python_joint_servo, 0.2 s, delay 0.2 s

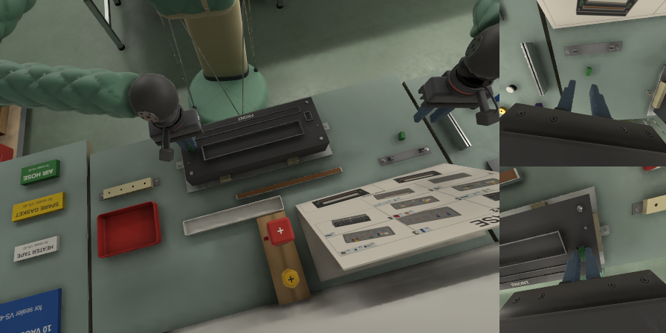R joints 89 27 -91 108 -92 88 -113, 695 34 85, 0 0 -100, 23 -97 0, 11. L joints 119 82 -121 104 93 -86 16, 660 636 104, 0 0 -100, -8 -100 0, 28. Torso joints 568. Camera 975 241 665, -34 -7 -94, 1 100 -8
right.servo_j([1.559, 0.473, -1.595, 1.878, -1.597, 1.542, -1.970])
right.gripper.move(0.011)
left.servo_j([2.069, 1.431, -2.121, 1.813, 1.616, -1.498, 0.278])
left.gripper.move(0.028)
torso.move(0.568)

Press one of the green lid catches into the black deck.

right.servo_j([1.554, 0.471, -1.597, 1.874, -1.603, 1.537, -1.972])
right.gripper.move(0.000)
left.servo_j([2.068, 1.428, -2.121, 1.809, 1.618, -1.498, 0.277])
torso.move(0.567)
